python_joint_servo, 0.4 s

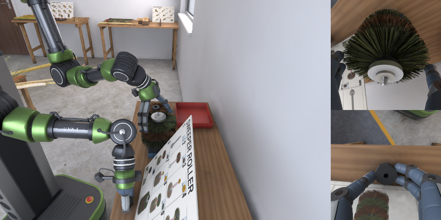R joints -22 22 63 -40 -85 -91, 587 -90 23, -2 0 -100, -44 90 1, 30, tips 0 -24 145, 12 24 146, -12 22 146. L joints -13 7 106 -38 -87 -95, 589 170 169, 35 -12 -93, 33 95 0, 126, tips 0 80 143, 12 -80 143, -12 -80 143. Torso joints 703. Base. Camera 802 -397 601, -26 80 -54, 94 33 3
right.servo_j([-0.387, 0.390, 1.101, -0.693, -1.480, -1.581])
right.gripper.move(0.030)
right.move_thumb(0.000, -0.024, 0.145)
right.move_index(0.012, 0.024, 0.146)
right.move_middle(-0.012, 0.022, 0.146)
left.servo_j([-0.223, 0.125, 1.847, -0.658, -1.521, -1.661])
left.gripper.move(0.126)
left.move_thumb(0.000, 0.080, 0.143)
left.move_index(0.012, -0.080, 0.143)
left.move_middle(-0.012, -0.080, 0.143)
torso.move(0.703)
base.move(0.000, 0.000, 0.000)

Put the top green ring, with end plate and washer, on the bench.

right.servo_j([-0.386, 0.393, 1.093, -0.693, -1.475, -1.578])
right.gripper.move(0.040)
right.move_thumb(0.000, -0.030, 0.145)
right.move_index(0.012, 0.028, 0.146)
right.move_middle(-0.012, 0.027, 0.146)
left.servo_j([-0.222, 0.123, 1.841, -0.658, -1.513, -1.656])
left.gripper.move(0.118)
left.move_thumb(0.000, 0.062, 0.149)
left.move_index(0.012, -0.069, 0.148)
left.move_middle(-0.012, -0.070, 0.148)
